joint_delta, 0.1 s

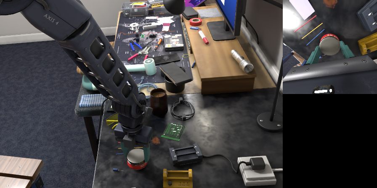R joints -39 43 12 113 -20 25 -14, 574 406 34, 0 1 -100, 99 -17 0, 63. Camera 797 -270 800, -21 78 -59, 98 20 -9

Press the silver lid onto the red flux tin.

R502495502501501507499489
